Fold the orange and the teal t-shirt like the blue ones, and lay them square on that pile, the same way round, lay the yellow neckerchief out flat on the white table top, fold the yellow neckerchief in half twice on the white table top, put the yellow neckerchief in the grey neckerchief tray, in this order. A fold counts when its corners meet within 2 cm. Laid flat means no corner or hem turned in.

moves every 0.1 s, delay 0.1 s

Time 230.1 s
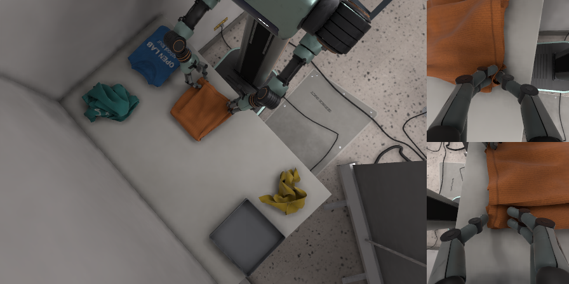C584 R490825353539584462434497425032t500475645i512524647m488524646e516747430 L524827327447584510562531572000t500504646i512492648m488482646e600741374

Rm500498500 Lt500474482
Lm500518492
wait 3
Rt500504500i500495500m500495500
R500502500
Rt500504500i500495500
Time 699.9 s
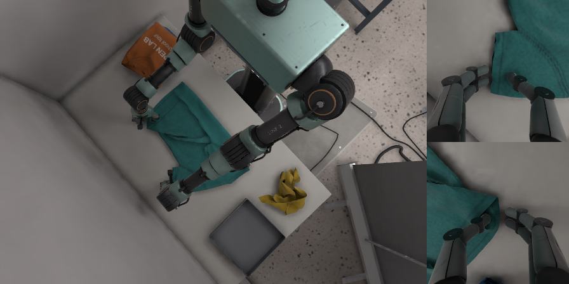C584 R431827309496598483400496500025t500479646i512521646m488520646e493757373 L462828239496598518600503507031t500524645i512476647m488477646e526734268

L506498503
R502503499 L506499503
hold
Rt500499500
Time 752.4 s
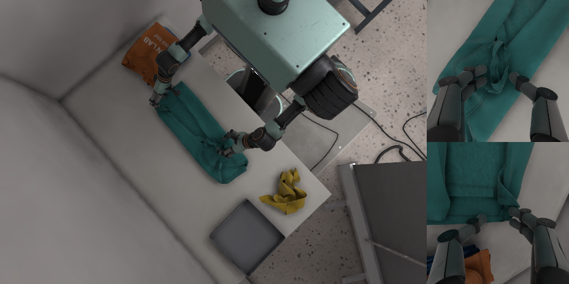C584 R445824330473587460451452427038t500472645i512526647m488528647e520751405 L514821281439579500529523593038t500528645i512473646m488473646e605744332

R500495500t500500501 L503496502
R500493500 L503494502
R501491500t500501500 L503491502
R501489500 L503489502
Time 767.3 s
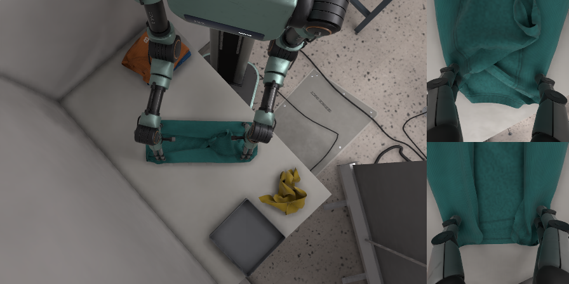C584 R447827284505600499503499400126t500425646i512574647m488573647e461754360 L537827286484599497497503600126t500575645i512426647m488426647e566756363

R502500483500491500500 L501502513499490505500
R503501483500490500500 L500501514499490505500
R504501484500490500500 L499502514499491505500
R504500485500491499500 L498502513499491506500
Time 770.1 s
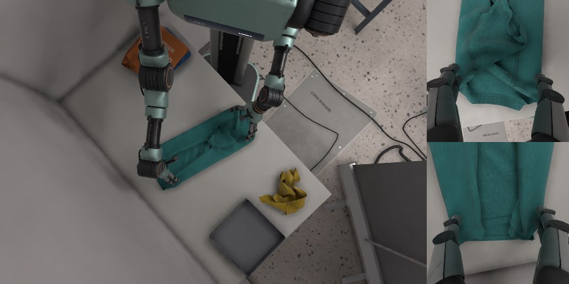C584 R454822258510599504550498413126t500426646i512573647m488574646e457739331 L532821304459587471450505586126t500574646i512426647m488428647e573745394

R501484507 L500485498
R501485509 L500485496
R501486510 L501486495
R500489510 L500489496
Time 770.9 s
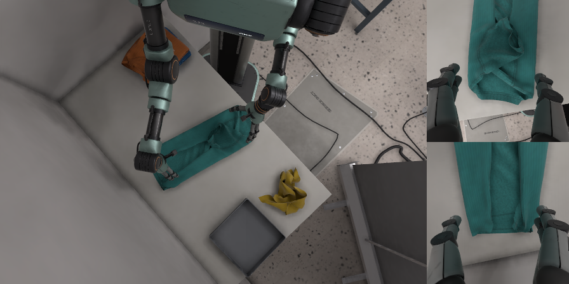C584 R454812263510599504550498413126t500425645i512574647m488574646e461745339 L532812301459587471450505586126t500575646i512426647m488427647e572745394

hold
B500502497
B502507489
L501499501 B505515477
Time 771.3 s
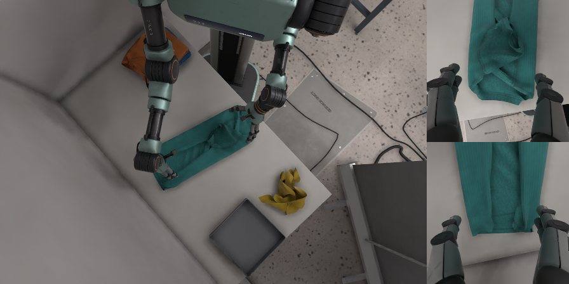C584 R453812263510599504549498413126t500425645i512574647m488574646e461745339 L532812301459587471450505587126t500575646i512426647m488427647e572745394

B507524464
B509532452
B512539442
R503499500 B514544434
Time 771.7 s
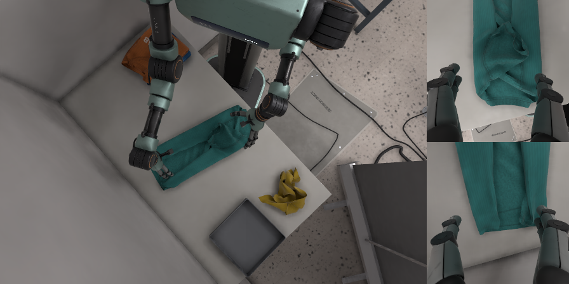C584 R449812265511599503539498408126t500425645i512574647m488574646e465745339 L532812294456587476460505592126t500575646i512426647m488427647e581745384

B516547428
B517550422
B519553418
B518554418
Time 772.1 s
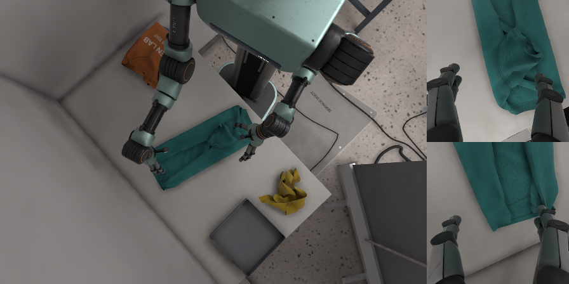C584 R443812271511599500519498402126t500425645i512574647m488574646e473745339 L530812281452587486481505598126t500575646i512426647m488427647e596745360

B518552420
B518552420
B516547429
B513542437
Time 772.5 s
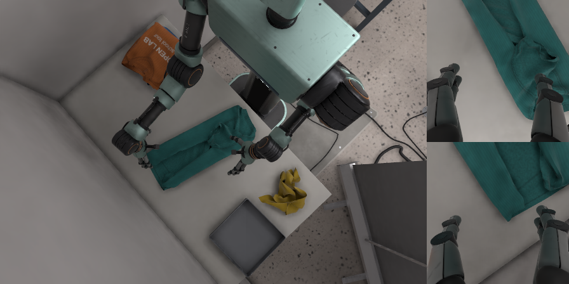C584 R436813277511599498496498400126t500425645i512574647m488574646e484745338 L523812268451587497503505600126t500575646i512426647m488427647e609744329

B510535446
B508528456
B507521467
B505513479
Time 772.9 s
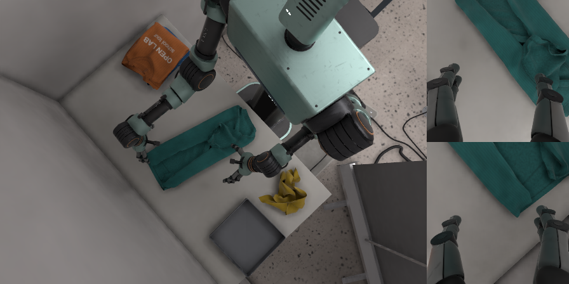C584 R435812282510599496482498402126t500425645i512574647m488574646e492746335 L520812260450587505518505598126t500575646i512426647m488427647e613744306

hold
hold
hold
hold
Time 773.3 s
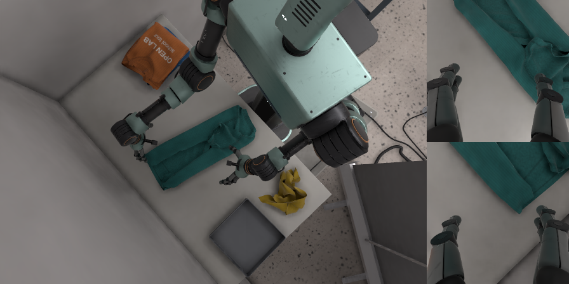C584 R434812283510599496479498402126t500425645i512574647m488574646e493746334 L518812259450587506520505598126t500575646i512426647m488427647e613744301

hold
hold
hold
hold
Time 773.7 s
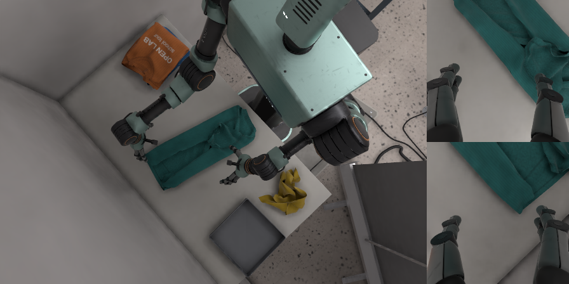C584 R434812283510599496479498402126t500425645i512574647m488574646e493746334 L518812259450587506520505598126t500575646i512426647m488427647e613744300

hold
hold
Rt500501500i500499500m500499500 Lt500499500m500501500
R501499500500501500500t500510500i500491500m500490500 L499501498500501500500t500491500i500509500m500510500
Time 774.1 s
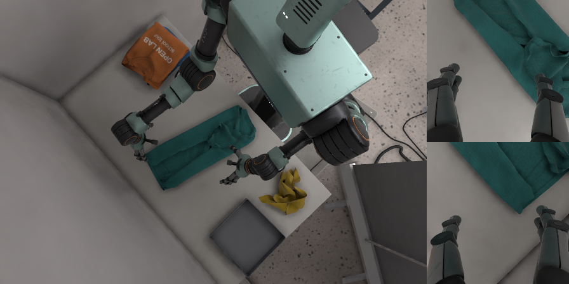C584 R434812283510599496479498402126t500425645i512574647m488574646e493746334 L518811259450587506520505598126t500575646i512426647m488427647e613744300

R501499499500502500500t500512500i500488500m500488500 L497501498500502500500t500488500i500512500m500512500
R501500499499503499500t500511500i500489500m500488500 L493500496500503500500i500511500m500512500
R501500499498504499500t500508500i500490500m500489500 L489500495500504500500t500491499i500510499m500511499
R500500499498506498500t500506500i500490500m500488500 L483500493499507500500t500493500i500511500m500511500
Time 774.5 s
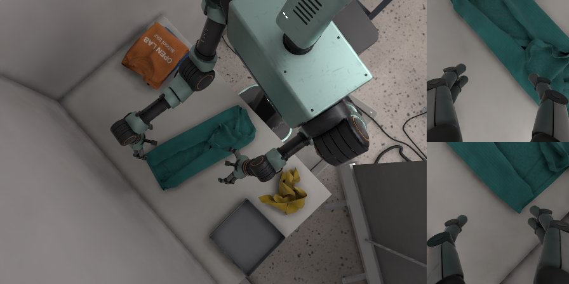C584 R434812283511599495476498403107t500437646i512562647m488561647e493746334 L516811258451587507523505597107t500563646i512438647m488439647e612745299

R499499497497508498500t500506500i500490500m500488500 L479501492499508499500t500494500i500511500m500512500
R499499496497508498500t500506500i500490500m500489500 L477501491499509499500t500494500i500512500m500513500
R499500496497509498500t500507500i500490500m500488500 L477501491499509499500t500493500i500511500m500512500
R500500497497509498500t500507500i500489500m500488500 L478500492499509500500t500492500i500511500m500512500
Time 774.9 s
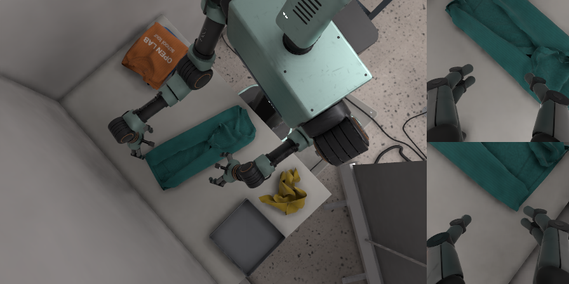C584 R433812281513599490466495406087t500445646i512550647m488548647e491745335 L507812255453587512535506594086t500556646i512451647m488454647e603750294

R500500497497509498500t500508500i500489500m500488500 L477500492499509500500t500492500i500512500m500512500
R501500497497508498500t500508500i500489500m500488500 L478500492500509499500t500491500i500512500m500512500
R501500496497508497500t500509500i500488500m500488500 L477500491500509499500t500491500i500512500m500512500
R501500496497508497500t500509500i500488500m500488500 L477501491499508499500t500491500i500512500m500512500
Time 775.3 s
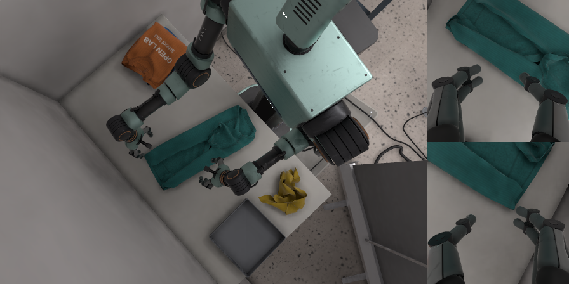C584 R432812280515598484453493412065t500453646i512538647m488534647e490746337 L497811252456588517547506588063t500546646i512465647m488467647e592755288

R500500496497508498500t500509500i500487500m500493500 L477501491499508500500t500491500i500512500m500505500
R500500497497508498500t500511500i500494500m500495500 L478500492499509500500t500488500i500506500m500505500
R501500497497509498500t500512500i500494500m500496500 L479500492499509499500t500488500i500505500m500503500
R501499496497509498500t500513500i500496500 L477501492499509499500t500487500
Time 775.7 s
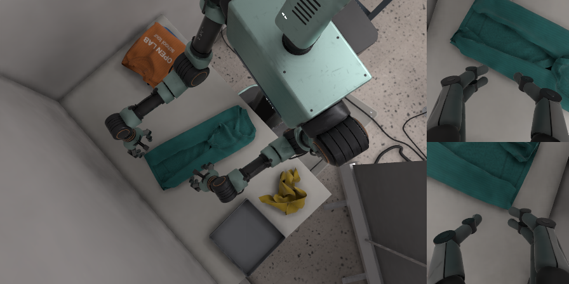C584 R431812278516596478443491418043t500465646i512526647m488525647e488746338 L487812249459589521557507582042t500534646i512476647m488475647e581757281

R502500495497508498500t500503499i500495499m500497499 L477501492499508500500t500496499i500505499m500504499
R501501495497508498500t500512496i500488496m500490497 L477501491499508500500t500488496i500510497m500511497
R502502495497508498500t500504499i500497499m500497499 L478502492499509499500t500495498i500503499m500502499
R502503495497509498500t500513497i500492498m500492498 L477503491499509499500t500489497i500505498m500505498
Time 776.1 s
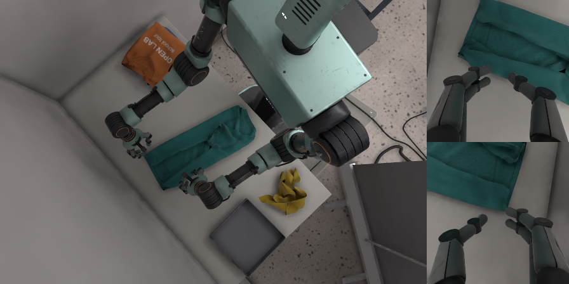C584 R431812276516595472433490426025t500476644i512518645m488518645e488746339 L477812246463589525567507574024t500523644i512482645m488482645e570757274

R503504494497508497500t500499502i500505502m500505502 L478504492499509500500t500502502i500495502m500495502
R503504494497508497500 L478505491499508500500
R503504493497508498500 L478505492500508499500
R504505493497509498500 L477505492500508499500
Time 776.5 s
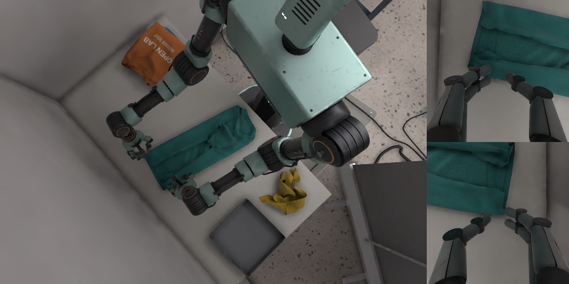C584 R431814273516593466424490435025t500478645i512520646m488520647e488746339 L467814242467590528576507565025t500522645i512480647m488480646e559754267

R504506493497508498500m500501500 L479506492499509500500i500499500
R504506493497508498500 L479506492499509500500
R505506493497508498500 L479506493499508500500
R505505494498507498500 L482505494499507500500
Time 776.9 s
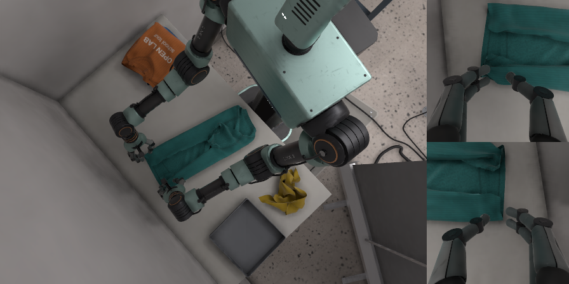C584 R432816270515591461417490445027t500477646i512521647m488522647e488746340 L457817239472591532584507554027t500523646i512479647m488479647e547749259

R504504495498505499500 L487503496499505500500
R504503496499503500500 L493501497499503500500
R504502498499502500500 L497500499500502500500
L501500500
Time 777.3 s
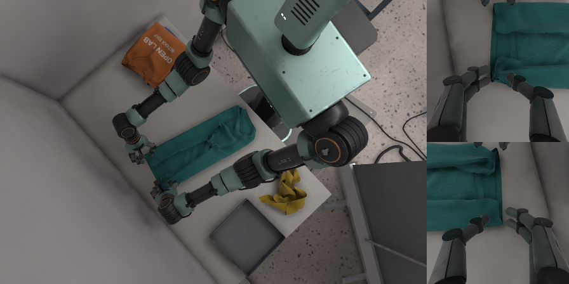C584 R432818268513590458413490451028t500477646i512521647m488522647e489747340 L451818238475591533587507549027t500523646i512478647m488479647e538743253

hold
hold
R502502500501500500500 L503501500
R502505500 L502504500499500500500
R502508499502500501500 L502508500499500499500
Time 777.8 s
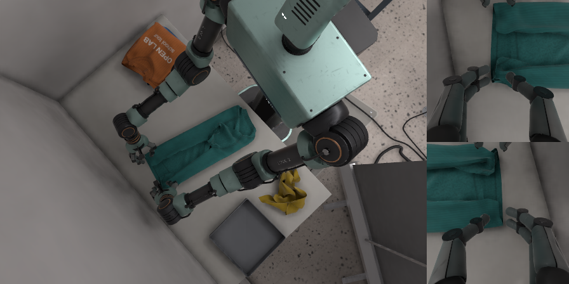C584 R432819268513590458413490452028t500477646i512521647m488522647e489747340 L451819238475591533587507548027t500523646i512478647m488479647e536742253

R502511500502500501500 L501511501499500499500
R503512499502500501500 L502512501499500499500
R503512500502500501500 L503511501499500499500
R503509500502500501500 L504508501
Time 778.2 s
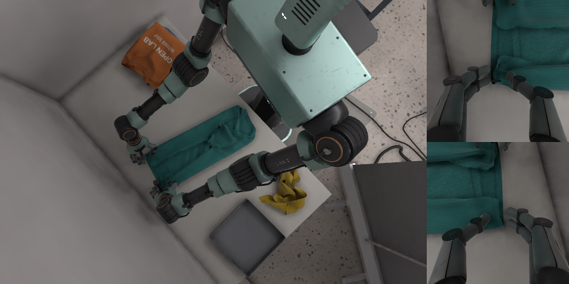C584 R432823268513591460413491452028t500477646i512521647m488522647e487745338 L450823237477592532588506548027t500523646i512478647m488479647e533739251

R503506501 L505504501
L505500501499500500500
hold
hold
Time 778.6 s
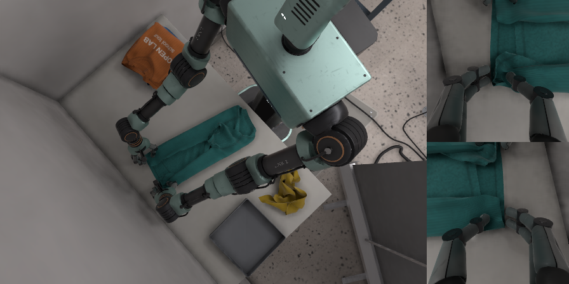C584 R432826268512591461413491452028t500477646i512521647m488522647e486744337 L450827237477592531588505548027t500523646i512478647m488479647e530736249

hold
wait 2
Rt500499500 L506497502
L507497502
hold
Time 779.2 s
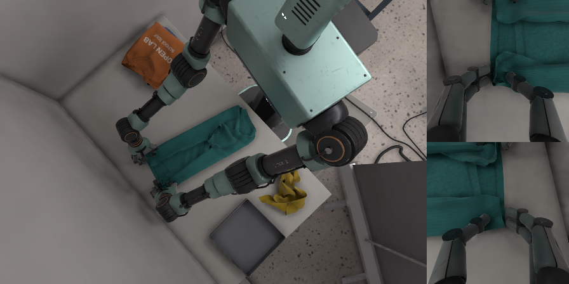C584 R432827268512592462413491452027t500477645i512521647m488522647e486744337 L450827237478593531588506548027t500523646i512478647m488479647e530736249

hold
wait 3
R503500500 L505498502
R503501500
L505499503m500499500
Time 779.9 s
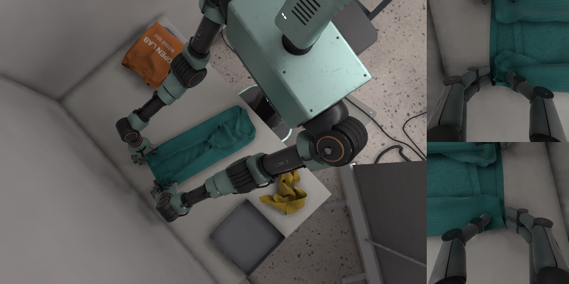C584 R432827268512592462413491452027t500477645i512521647m488522647e486744337 L450827237477593531588506548027t500523646i512478647m488479647e531737249

R503501500
Rt500498501
L505499502501500500500
Lm500498501
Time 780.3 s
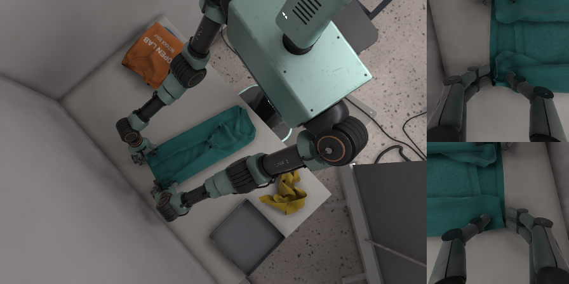C584 R432827268512592462413491452027t500478645i512521647m488522647e486744337 L450827237477593530588506548027t500523646i512478647m488479646e530736249

hold
L507499503
Lm500496502
Rt500497501 Lm500495502
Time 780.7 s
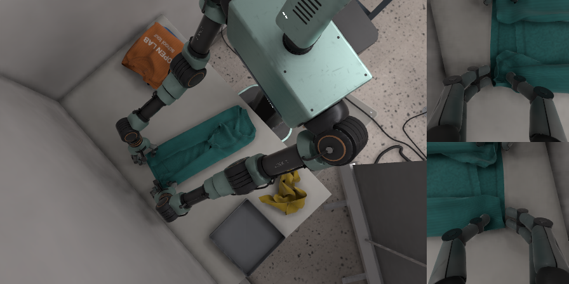C584 R432827268512592462413492452027t500477645i512521647m488522647e486744337 L450827237477592531588506548027t500523646i512478647m488480646e529735248

hold
R503501500501500500500 Lm500495502
R503501500501500499500 Lm500494502
R503501500502500498500 Lt500501500
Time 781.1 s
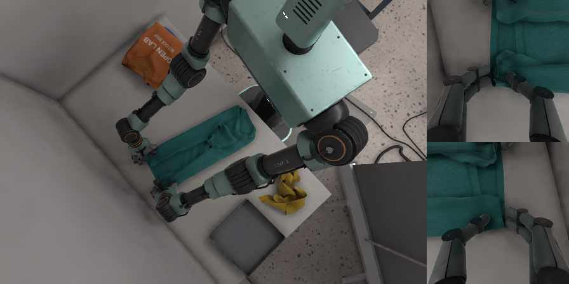C584 R432827268513592462413492452027t500477645i512521647m488522647e485744336 L450827237477592531588506548027t500523646i512478647m488480646e529735248

R503501500502500497500
R504501500502500496500 L506498503m500493503
hold
Lm500493503
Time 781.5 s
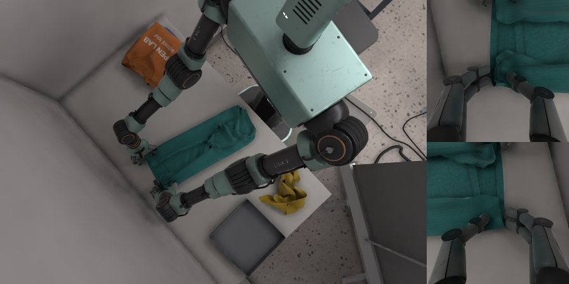C584 R432827268517592464412497452028t500476646i512521647m488521646e482741334 L450827237477592531588506548028t500523646i512478647m488479646e530735248

hold
Rm500501501 Lm500493502
Rm500501501 L506499502t500499500m500493502
Rt500504500i500495500m500497501 Lt500496500i500505500m500501501
R506501501t500506500m500496501 L507499502t500495500i500506500m500504501
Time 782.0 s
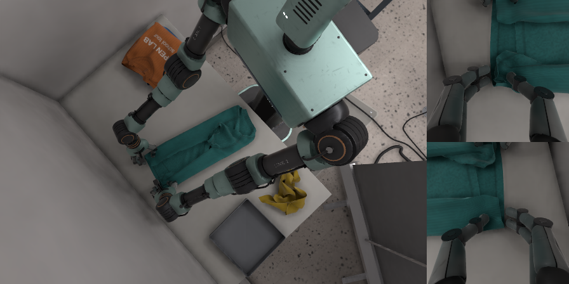C584 R432827268516592464412497452029t500476646i512521647m488522646e481740334 L450827237477592531588506548028t500523646i512479647m488479647e530735248

R506501502i500494500 L508499503t500495500m500505500
R508502502t500506500i500494500m500495500 L509499504t500495500i500506500m500506500
R508502503t500506500i500494500m500494500 Lt500495500i500506500m500507500
R509501503t500506500i500494500 L509500504t500495500i500506500m500506500
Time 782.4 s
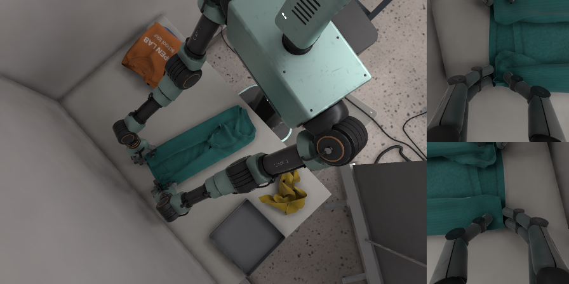C584 R432827268516592464412497452018t500482646i512515647m488520647e482741335 L450827237477592531588506548017t500517646i512485647m488482647e531737249

R508501503t500506500i500494500m500494500 L509500504t500495500i500506500m500506500
R507502502t500506500i500494500m500494500 L509500504t500495500i500506499m500507499
R507502502t500506500i500494500m500494500 L508501504t500495500i500506499m500507499
R507502503t500506500i500494500m500494500 L508501503t500495500i500506500m500506500
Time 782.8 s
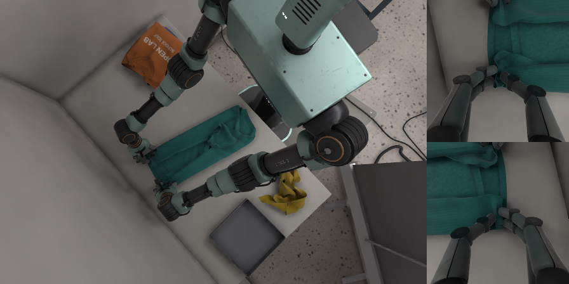C584 R433827268516592464412497452006t500489646i512508647m488515647e484742335 L451827238477592531588506548005t500512646i512492647m488487647e532738250

R507502503t500506500i500494500m500494500 L508501503t500495500i500505500m500506500
R507502503t500507499i500494499m500494499 L509501503t500494500i500505500
R507502503t500507499i500495499m500494499 Lt500494500i500505500m500507500
R507502502m500494500 L508501503t500493499m500507499
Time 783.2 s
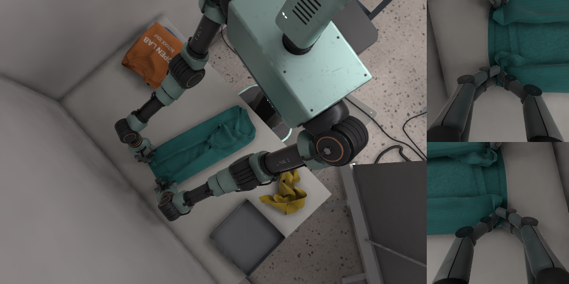C584 R434827269516592464412497452000t500493647i512505648m488511647e485743336 L452827238477592531588506548000t500508646i512496647m488491647e533739251

Rt500502499i500496499 Lt500497499m500507499
R505502501i500496498m500495500 Lm500509498
Rt500502498m500494499 Lt500486493i500512494m500511495
Rm500493499 Lt500475486i500519489m500519490
Lt500468479i500525485m500525486
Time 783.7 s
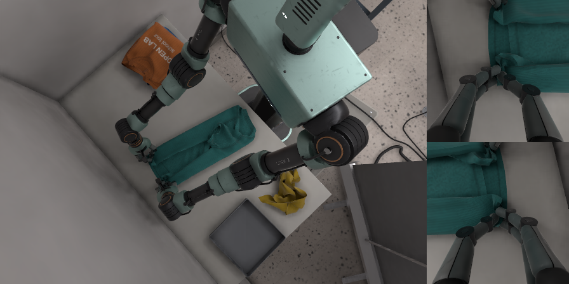C584 R434826269516592464412497452000t500493647i512505648m488508647e485743336 L452826238477592531588506548000t500507647i512497648m488493648e534740252

hold
Rt500507497i500494497m500495498
Rt500518491i500485493m500487494 Lm500524487
Rt500527483i500478488m500479489
Rt500530480i500476486m500477487
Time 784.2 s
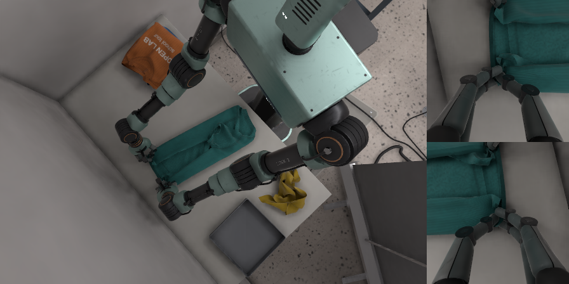C584 R434826269516592464412497452000t500494646i512502647m488506647e485743336 L452827239477592531588506548000t500505646i512499647m488493647e534740252

hold
Rt500524484i500487492
Ri500487492
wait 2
R505500502 L506499502
R505497502499500499500 L506496502
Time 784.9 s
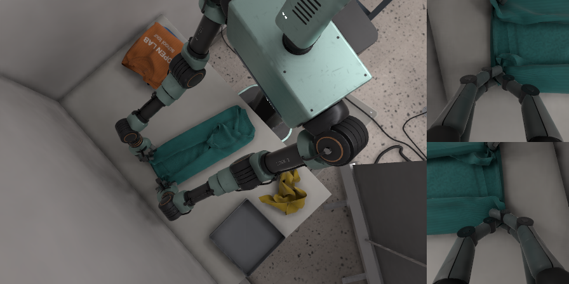C584 R434827269516592464412497452000t500500643i512494643m488506647e485743336 L452827239477592531588506548000t500505646i512499647m488493647e534740252

R505492502498500499500 L506492502501500501500
R505487502497500500500 L506486502t500472482i500521487m500522488
R506485502496500500500t500518488i500491494m500481490 L507485502502500501500t500478487i500517491m500518491
R506485502496499500500t500512493i500495497m500485493 L506485502t500483491i500512494m500513494
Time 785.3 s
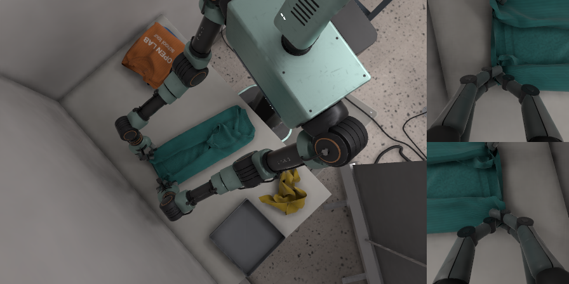C584 R435823270517591462412497452000t500500643i512494643m488506647e488745338 L453823239476592532588506548000t500505646i512499647m488493647e537743254

R504485502497499500500t500509496i500498499m500489495 L505485501502500501500t500484492i500511494
R504486502497500499500 L504486501502500501500
R504489501497500499500m500488495 L504490500m500513494
R504493501t500509495 L504493500501500500500
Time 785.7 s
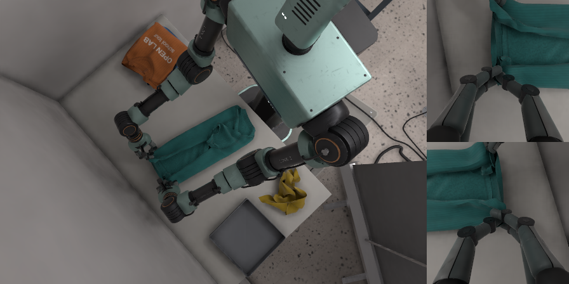C584 R436817270518589457412495452000t500500644i512495643m488506647e491748341 L454818240476591534588506548000t500505646i512499647m488493647e540745255

L503496501
hold
hold
R502499500
hold
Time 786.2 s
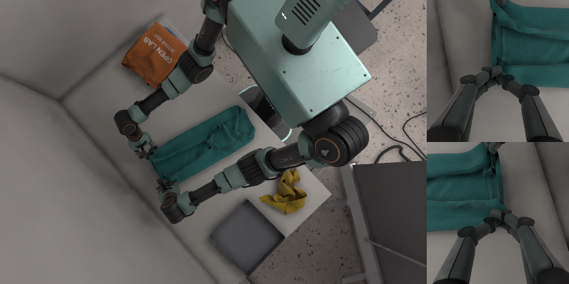C584 R437816270519588457412495452000t500500644i512495644m488506647e492749342 L455816240476591535588505548000t500505646i512499647m488493647e540745256

hold
R503500500
R504500499
hold
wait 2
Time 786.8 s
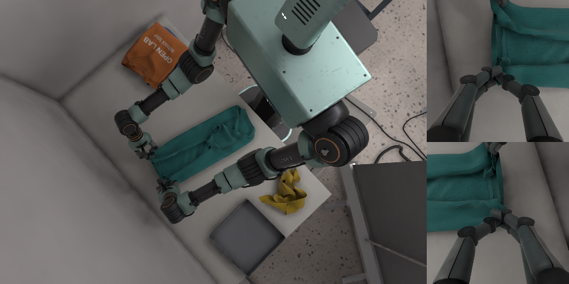C584 R437816270519588457412495452000t500500644i512495644m488506647e492749342 L455816240476591535588505548000t500505646i512499647m488493647e540745256

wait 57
R504497501 L504497501501500501500
R506494503499500500500 L506494502
R509489505497500500500 L510489503501500502500
R513484508496500500500 L513483505501500503500
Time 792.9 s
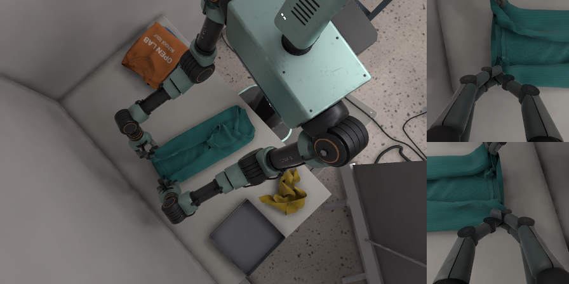C584 R438815271518588456412494452000t500500644i512495644m488506647e493749342 L456815240475590535588506548000t500505646i512499647m488493647e542746256

R517478510496499500500 L518478508502500503500
R520475512495499500500t500511494i500495497m500486493 L520474510502500504500
R522472512494499500500t500513492i500493496m500484492 L522472510502500504500t500481490i500514493m500515493
R523472512493499500500t500516490i500490495m500482491 L523471510503501505500t500479488i500516491m500517492
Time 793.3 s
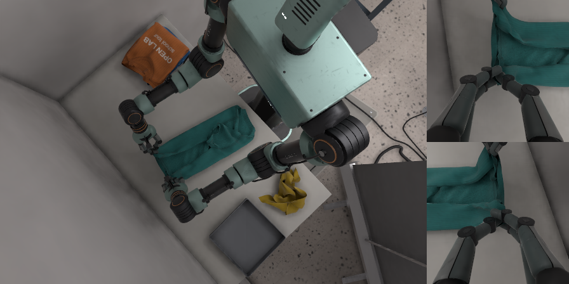C584 R444805275519585450413491452000t500500644i512495643m488506647e501753348 L462805244470588537587509548000t500505646i512499647m488493647e550751261

R522472511493499499500t500518488i500489493m500480489 L523472510503501505500t500476486i500518490m500519491
R523473512493499499500t500521486i500487492m500478488 L523473511503501505500t500474483i500520488m500522489
R524474512493499500500t500523484i500485491m500476486 L524475512503501505500t500471481i500522486m500524487
R526477513493499500500 L526477512503501505500t500470480i500523486
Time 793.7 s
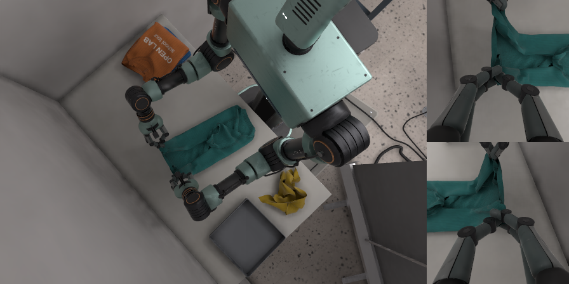C584 R453794280519579442413487453000t500501643i512494643m488506647e510756355 L471793248465584540587514548000t500505646i512499647m488493647e560755266

R529480514493498501500 L529480513502500505500
R531483515493498502500 L531483515501500506500
R532486516493498502500 L532486516500501506500
R533488517493499502500t500517489i500490494m500481490 L533488516500501506500
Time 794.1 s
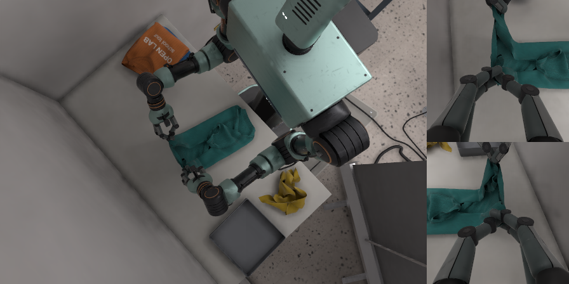C584 R463785286519574435414480453000t500501643i512494643m488506647e521757363 L482785254458581542586520547000t500504646i512499647m488493647e571757272

R534490517493499503500t500512493i500494497m500485493 L533490516499501506500t500473482i500521487m500523488
R534491516494498503500t500508496i500497499m500488495 L533492516499501505500t500478487i500517491m500518491
R535494516494498503500 L535494517499501505500t500484492i500512494m500513494
R535497516494499503500 L535497516499500506500t500485492i500511494
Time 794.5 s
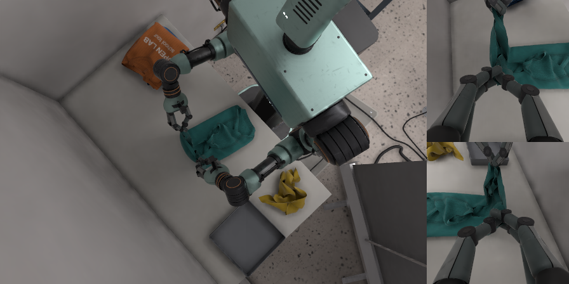C584 R476781294517568429416473454000t500500643i512495644m488506647e535755374 L495780262452578541585527546000t500505646i512499647m488493647e586757280

R534501517494499503500t500509495 L534501516499500505500
R535505517495499503500 L535505516498500504500
R534509516496499503500 L534509516498500504500i500512494
R533512515496499503500 L533513515498500504500
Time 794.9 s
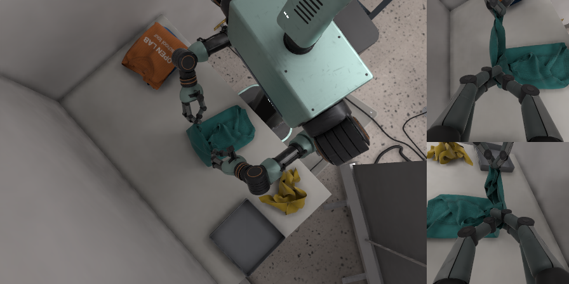C584 R490782301515563424418466455000t500500643i512495644m488506647e550749385 L508781269447575539582534545000t500505646i512499647m488493647e604752289

R532514514496499503500 L532515514498500504500
R532516515497499503500 L532517514497500504500
R531518515497499503500 L531518514497499504500
R531519515497499503500 L531520515497499504500
